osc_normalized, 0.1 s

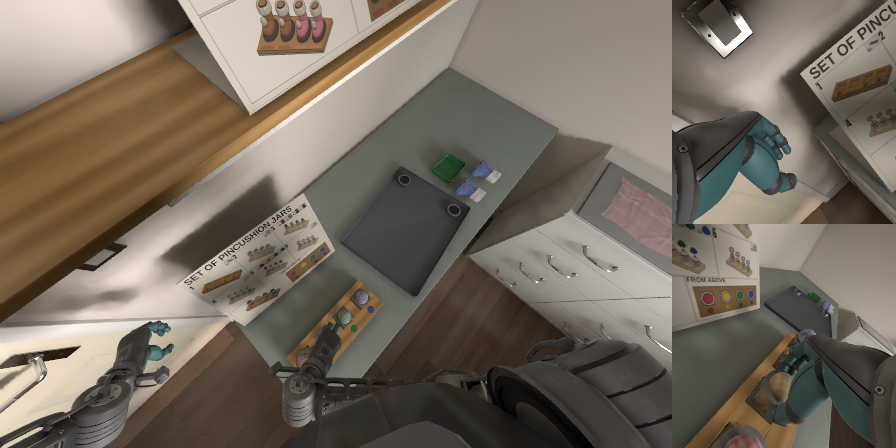R 148 40 85, 0 0 -100, 59 -81 0, 50, tips 16 13 125, 24 78 125, 6 78 126, -10 43 56. L 296 429 209, 0 2 -100, -96 -28 -1, 29, tips 15 -25 124, 24 -69 125, 6 -69 126, -10 -40 66. Base. Head -19 69. Camera 213 -18 871, 34 -12 -93, -33 -94 0

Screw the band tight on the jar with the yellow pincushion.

[0.000, 0.003, -0.001, 0.004, -0.002, -0.054, 0.26, -0.003, -0.032, 0.004, 0.002, 0.012, 0.002, 0.001, 0.014, 0.004, 0.000, 0.000, 0.000, 0.000, 0.000, 0.000, 0.000, 0.000, 0.000, 0.39, 0.000, 0.000, 0.000, 0.000, 0.000, 0.000, 0.000, 0.000, 0.000, 0.000, 0.000, 0.000, 0.000, 0.000, 0.000, 0.000, 0.000]
